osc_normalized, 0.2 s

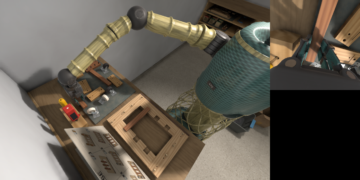R 973 -249 904, 1 0 -100, -89 -45 -1, 29. Base. Camera 821 259 1652, -25 -52 -81, -94 33 8

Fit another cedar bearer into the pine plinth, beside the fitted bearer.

[-0.010, 0.011, 0.238, -0.010, 0.003, 0.014, 1.00, 0.000, 0.000, 0.000]
